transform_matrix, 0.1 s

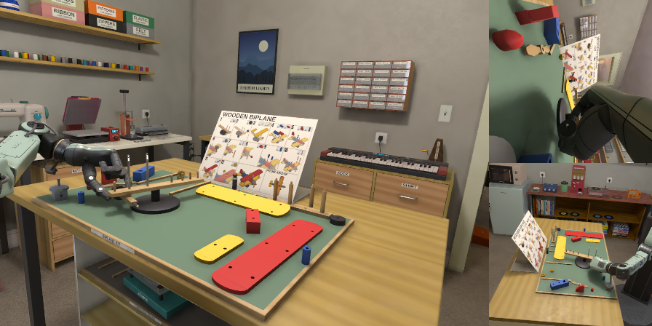R 485 -276 53, -64 -39 -67, 28 -92 27, 22, tips 21 29 148, 20 85 150, 8 54 76, -13 52 68. Base. Camera -401 -254 332, 89 -41 -22, -41 -91 5
matrix: 0.718 0.282 -0.636 0.485 0.018 -0.921 -0.388 -0.276 -0.695 0.267 -0.667 0.053; gripper: 0.022; thumb: 0.021 0.029 0.148; index: 0.020 0.085 0.150; middle: 0.008 0.054 0.076; ring: -0.013 0.052 0.068
base: 0.000 0.000 0.000

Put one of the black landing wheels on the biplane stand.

matrix: 0.719 0.282 -0.636 0.486 0.018 -0.921 -0.388 -0.275 -0.695 0.267 -0.667 0.053; gripper: 0.032; thumb: 0.020 0.021 0.148; index: 0.020 0.092 0.150; middle: 0.008 0.053 0.082; ring: -0.013 0.050 0.073
